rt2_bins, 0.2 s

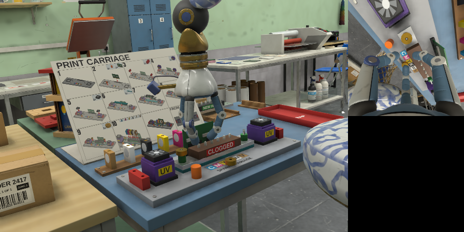R 375 254 77, -1 -1 -100, 50 -87 0, 33, tips 0 -25 146, 21 12 146, -21 12 146. Base. Camera -181 703 304, 80 -55 -24, -59 -81 -8

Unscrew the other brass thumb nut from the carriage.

0 132 134 128 128 127 55 195 128 128 128 128 128 128 128 128 128 128 128 128
